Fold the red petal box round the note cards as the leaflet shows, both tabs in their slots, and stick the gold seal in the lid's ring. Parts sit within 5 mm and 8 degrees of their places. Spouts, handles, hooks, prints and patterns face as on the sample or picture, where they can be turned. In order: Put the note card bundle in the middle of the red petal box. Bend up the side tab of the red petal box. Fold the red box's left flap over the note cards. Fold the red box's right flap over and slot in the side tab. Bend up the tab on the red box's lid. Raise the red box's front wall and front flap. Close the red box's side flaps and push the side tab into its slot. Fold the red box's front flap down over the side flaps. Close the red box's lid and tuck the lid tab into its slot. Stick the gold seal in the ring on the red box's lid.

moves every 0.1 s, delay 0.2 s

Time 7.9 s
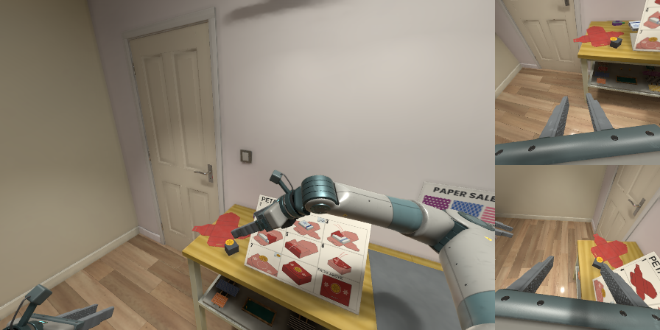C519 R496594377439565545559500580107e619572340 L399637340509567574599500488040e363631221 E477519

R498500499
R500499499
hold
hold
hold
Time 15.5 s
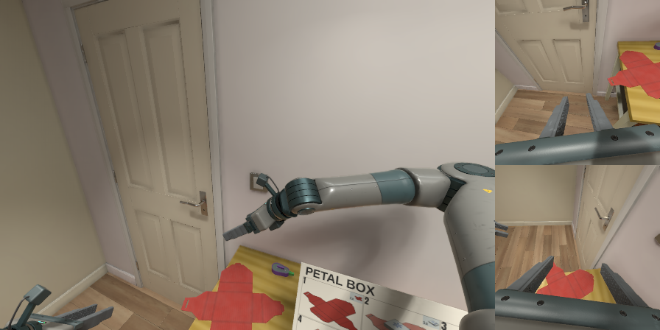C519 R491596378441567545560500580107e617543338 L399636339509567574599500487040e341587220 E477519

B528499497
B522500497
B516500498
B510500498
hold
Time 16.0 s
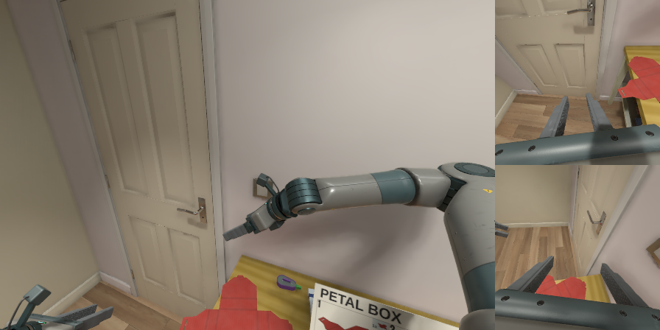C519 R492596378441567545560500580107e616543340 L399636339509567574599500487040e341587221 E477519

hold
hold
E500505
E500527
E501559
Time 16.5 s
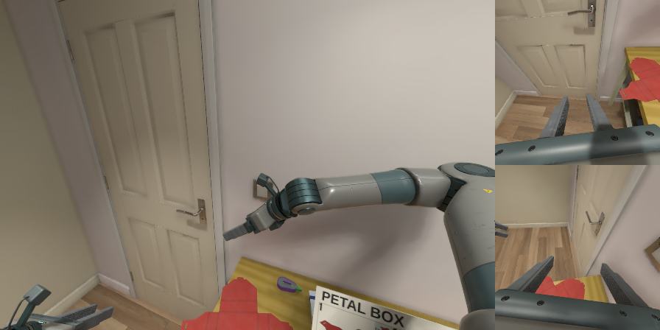C519 R491596378441567545560500580107e616543341 L399636339509567574599500487040e340587223 E477519

E501592
E501613
E501614
E501594
E500559
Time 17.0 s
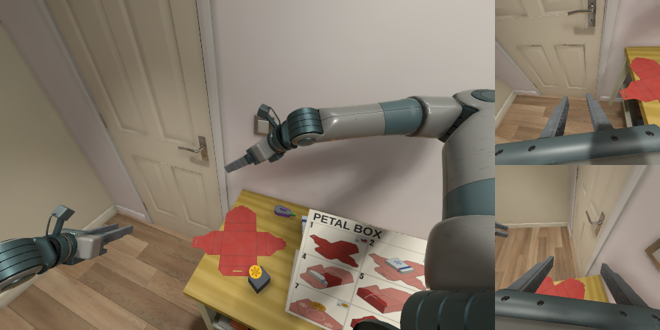C540 R492589381441567545561500579107e616536343 L400629343510567574599500487040e340579227 E478540

hold
hold
hold
hold
hold
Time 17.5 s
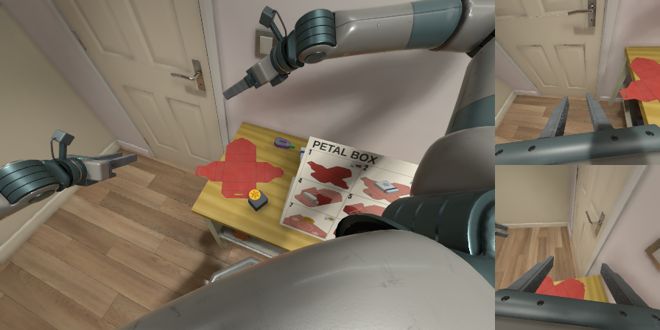C556 R493584385441567546561500579107e617531346 L400624347510567574599500486040e340575231 E478555

hold
R505503498501497499500 L509503500500504500500
R510507497501493497500 L519508502499508501500
R518514496502487494500 L535515505498514501500
R525519495503483492500 L548519507498519502500
R529523494504480490500 L557523508498522502500e511509537
R531524494504479489500 L559525508498524503500
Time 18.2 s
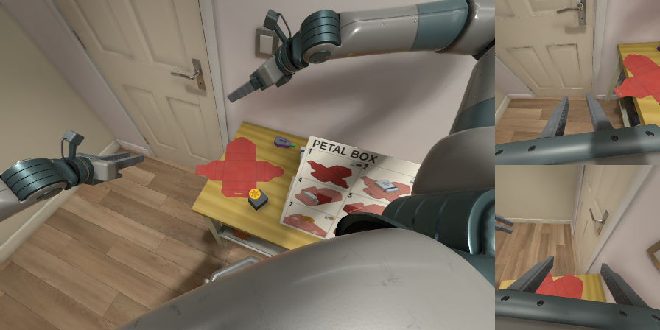C556 R496587384440569541554496584107e620532344 L407627348517568572597500477040e341576233 E478555

R531525493504478489500 L560525509497524503500
R531525493504478489500 L560526509497525502500
R531525493504478489500 L560526509497525502500e520503550
R531525493504478489500 L560526508497525502500e523502551
R531525493504478489500 L560525508497525502500e526499554
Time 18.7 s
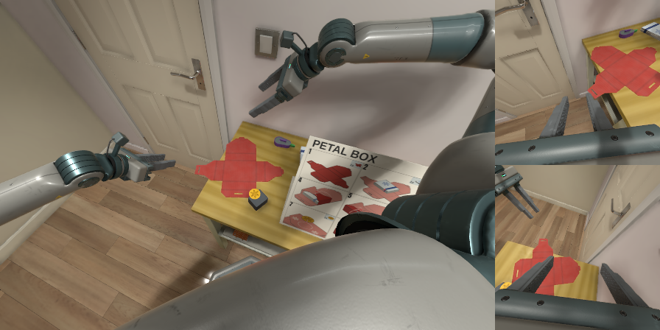C556 R509597382441576528525485596107e628536337 L431638352537571560584502445040e346580250 E478555

R531525493504478489500 L560525508497524502500e530499555
R531525493504478489500 L560525508498524502500e535500556
R531525493504478489500 L560525508498524503500
R530524493504478489500 L559525508498524503500
R530524493504477489500 L556524508497523502500
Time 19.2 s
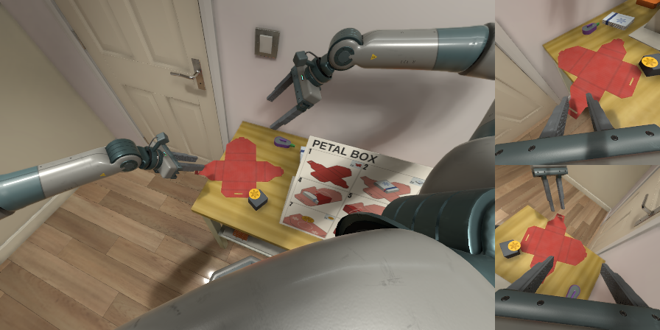C556 R522608379447583514491478597107e633539332 L456649356552575541560502420040e357580271 E478555

R530524493504478489500e500501500 L548520506498520502500
R531525493504478489500 L537515504498516501500
R530524493504478489500 L522509501
R530524492504478488500
R530524492504478488500 L502500499
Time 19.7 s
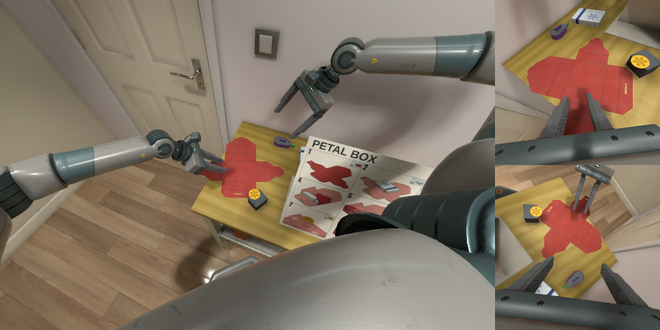C556 R534619377457590504458476588107e634541330 L476658359559578521534500406040e373582289 E478555

R530524493504478488500
R531525493504478489500
R531525493504478489500
R531525493504478489500
R530524494504478489500
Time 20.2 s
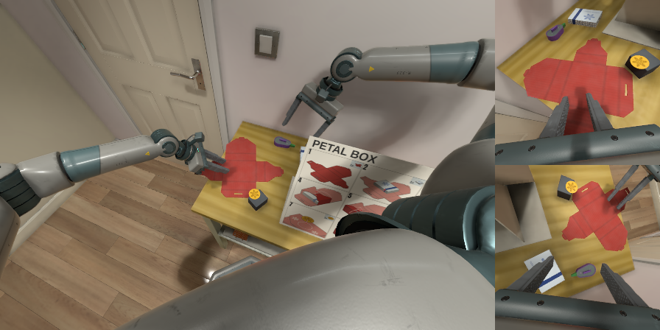C556 R547629375472596498429481568107e635543330 L478659359560578520532500405040e376583291 E478555

R530524494504478489500
R531524494505479489500
R531524493505479489500
R530525493504479489500
R526530494504481490500
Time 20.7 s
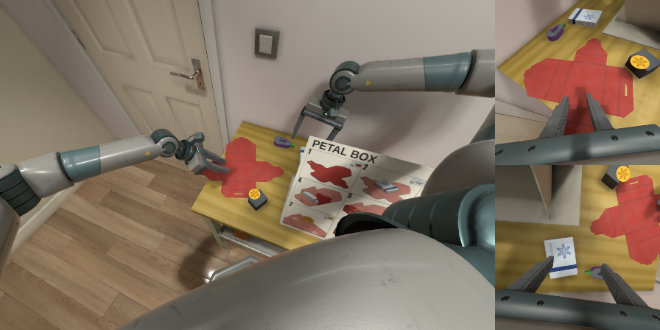C556 R560640372487599497410490542107e635545330 L478659359560578520532500405040e376583291 E478555

R521534495503484492500e497512505
R513535496502490495500e495512507
R507531497501495497500e492511508
R502521499e494507506
hold
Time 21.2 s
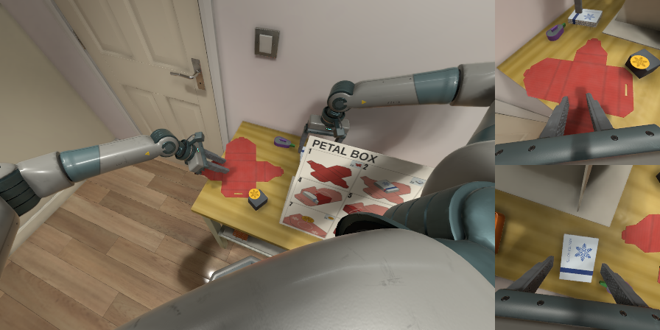C556 R569653371499600500402499520107e635548330 L478659359560578520532500405040e376583291 E478555

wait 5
R499498499 L499499499
hold
hold
R499499499
R499499499
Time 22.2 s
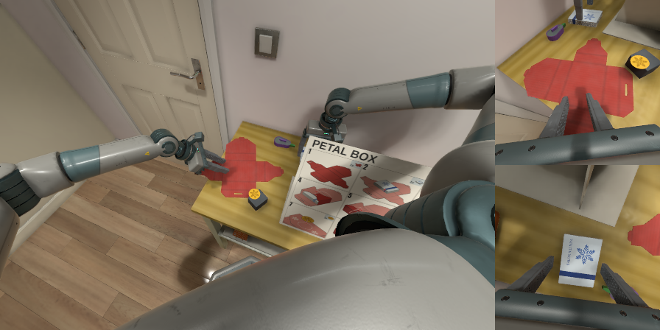C556 R569657371500600500402500519107e634550331 L478659359560578520532500405040e376583291 E478555

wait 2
R498504498 L499505498
R497510496500500500495 L499510498
R497516497 L499514498
R498516498 L499514498
R499512499
L499506498
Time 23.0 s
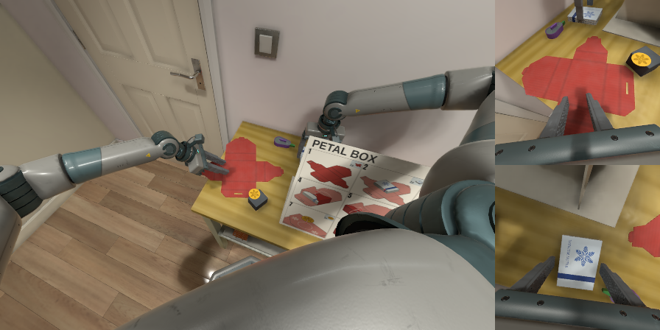C556 R568660370500600500402500519102e633551333 L477661359560578520532500405040e376585291 E478555

hold
R499499499500500500495
R499499499
R499499499500500500495
hold
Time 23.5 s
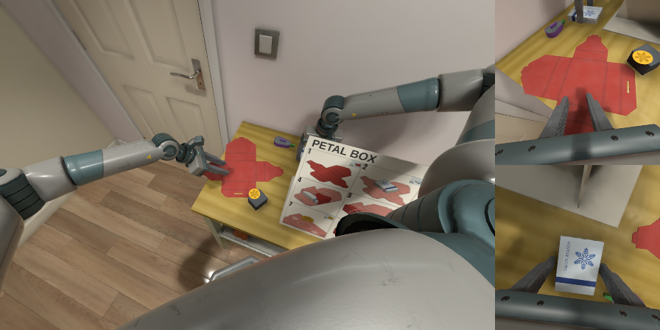C556 R568664371500600500402500519097e632553334 L477663359560577521532500405040e376586291 E478555

R500499499500500500495
hold
R500499499500500500495
hold
hold
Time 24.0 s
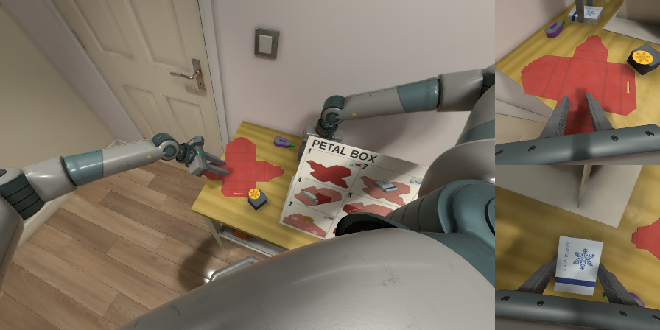C556 R568664370500600500402500519087e632553334 L477663359560577521532500405040e376586291 E478555

hold
R499488500 L501504502
R499477500 L503503507
R496463500501502500500 L506503513
R492457502500504500500 L509503519
R482464505500510500500 L511503521
R472475509500517500500 L511503521
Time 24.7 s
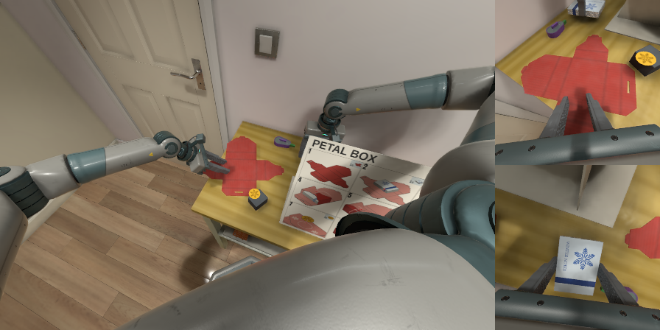C556 R568656371500600500402499520087e634551332 L478662362560577520532500405039e377586292 E478555

R464488512500521500500 L510503519
R460495514500524500500 L508502517
R459499513500524500500 L505494511
R458500512500524500500 L499484505501501499500e500490504
R458500511500524500500 L485473500502503497500e486490494
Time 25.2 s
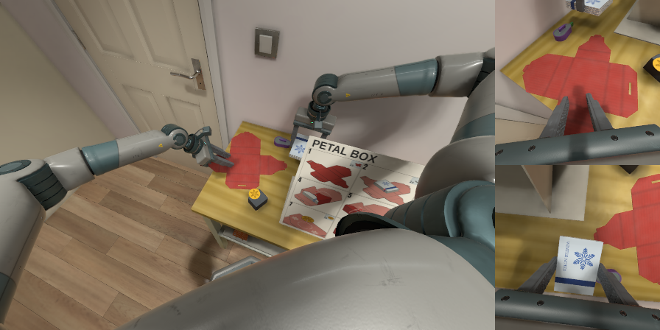C556 R556648375500600500410500544087e628549338 L482662370560578520532500405039e384587297 E478555

R458499509500524500500 L471466498502506494500e476494484
R457499505501525500500 L464470496502507492500e475502479
R456499502501525501500 L468476497502507492500
R456500498501524501500 L479485498502505494500
R457501496500524501500
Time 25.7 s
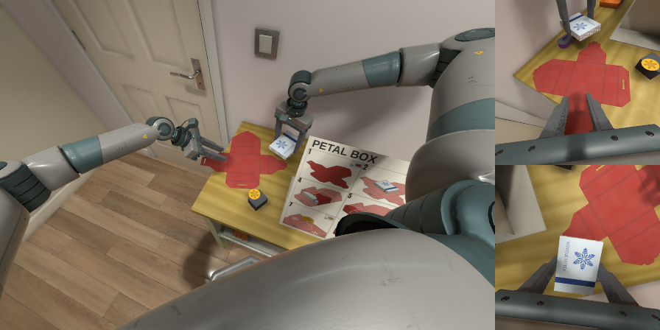C556 R539649379500600500431500572087e614549349 L474653370565573518526500404040e379584293 E478555

R456500492500524500500e461501521
R454500489500525500500
R453500486500525500500
R453499484500524500500
R454499484500524501500
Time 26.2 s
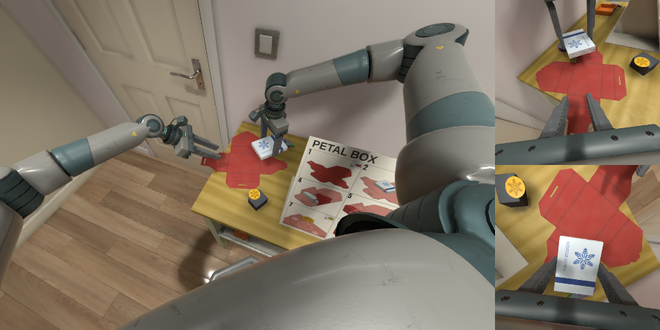C556 R520650376500600500460500592087e599549358 L470650370569571517523500403040e376585290 E478555

R455501483500524501500
R458507485500522501500
R463513486500519500500
R475520490501513500500e469513507
R485522494501508500500
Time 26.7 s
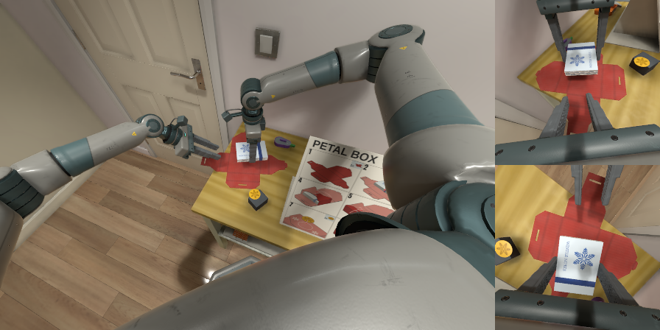C556 R502651370500600500493500600087e583552363 L470650370569571517523500403040e376585290 E478555

R494517497
hold
hold
hold
hold
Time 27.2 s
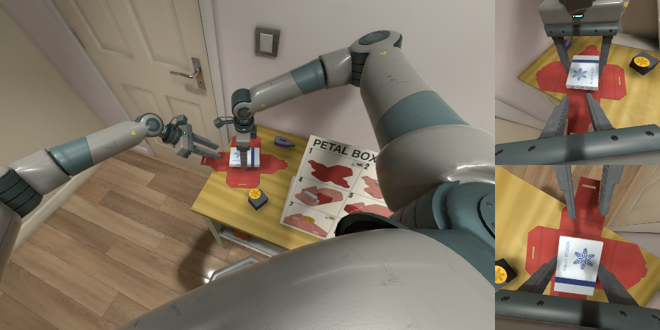C556 R497657369500600500502500600087e575555365 L471649370569571517523500403040e376585290 E478555

R499505497500502500500
R498511495500504500500
R498515494
R499513495
R500508497500501500500
R500504498500501500517
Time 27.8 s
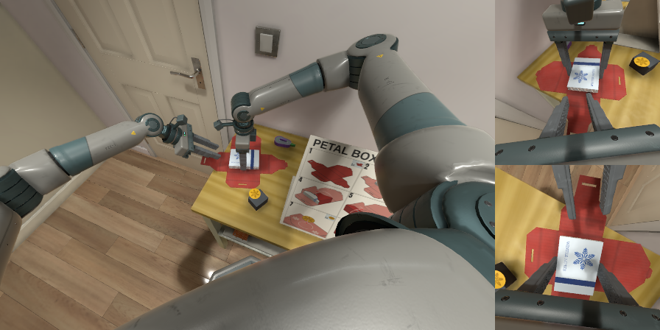C556 R496660368500600500505500600087e574558365 L470649370569571517523500403040e376585290 E478555

hold
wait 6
R501499499
hold
hold
R506490499
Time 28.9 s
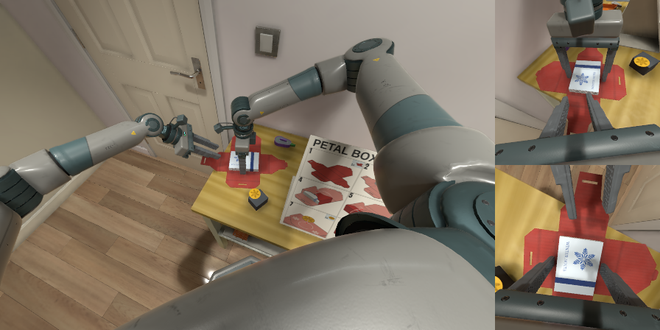C556 R496663367500600500507500600104e574559365 L471649370569571517523500403040e376585290 E478555

R512482498
R520473498500503500500
R524472497500506500497
R526479497500513500500
R526489497500518500490
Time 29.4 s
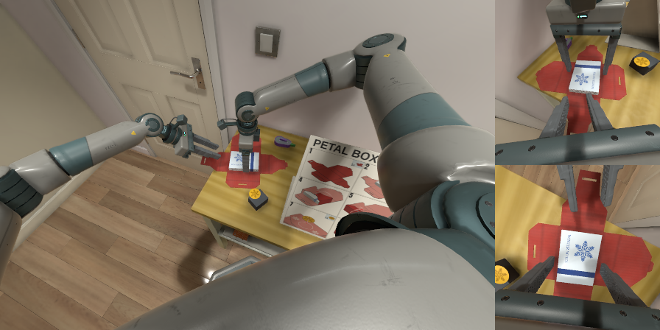C556 R501657367500600500508500600103e578557365 L471649370569570517523500403040e376585290 E478555

R524498497500522500500e522500493
R524501497500524500491e520500493
R524502497500525500500
R524502497500525500491
R524502497500524500500
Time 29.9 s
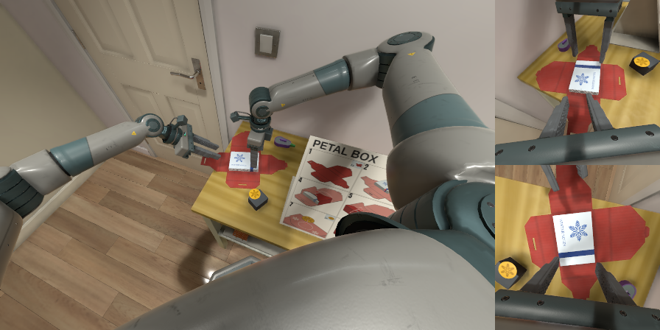C556 R511654366499600500535500594082e589555361 L470650370569571517523500403040e376585290 E478555

R523502497500524500490 L501499499
R523502497500524500500 L510500498
R523502498500524499491 L522500497
R524502497500524500500 L540501496
R524502497500524500491 L555501495500501499500
